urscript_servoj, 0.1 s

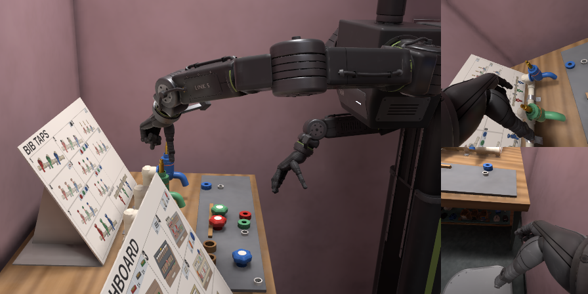R joints -54 3 10 136 24 -55 31, 207 -198 -25, -3 54 -84, 84 -44 -31, 81, tips 13 -10 103, 18 89 104, 3 90 105, -11 90 102, -24 88 86. L joints 96 27 -110 79 110 -38 -18, 597 40 186, 0 0 -100, -48 87 0, 61, tips 13 11 103, 13 -89 104, 5 -37 63, -9 -34 55, -18 -33 50. Torso joints 758. Camera 573 1100 570, -11 -94 -33, -99 10 3
servoj([-0.9433, 0.0441, 0.1713, 2.3726, 0.4192, -0.9567, 0.5338]) # right
rq_move(0) # right
set_thumb([0.013, -0.010, 0.103]) # right
set_index([0.018, 0.089, 0.104]) # right
set_middle([0.003, 0.090, 0.105]) # right
set_ring([-0.011, 0.090, 0.102]) # right
set_little([-0.024, 0.088, 0.086]) # right
servoj([1.6774, 0.4740, -1.9242, 1.3760, 1.9237, -0.6645, -0.3178]) # left
rq_move(62) # left
set_thumb([0.013, 0.011, 0.103]) # left
set_index([0.013, -0.089, 0.104]) # left
set_middle([0.005, -0.037, 0.063]) # left
set_ring([-0.009, -0.034, 0.055]) # left
set_little([-0.018, -0.033, 0.050]) # left
set_torso([0.758])

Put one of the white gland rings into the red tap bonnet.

servoj([1.6795, 0.5002, -1.9229, 1.4020, 1.9238, -0.6672, -0.3296]) # left
rq_move(83) # left
set_thumb([0.013, 0.003, 0.104]) # left
set_index([0.013, -0.081, 0.105]) # left
set_middle([0.005, -0.036, 0.062]) # left
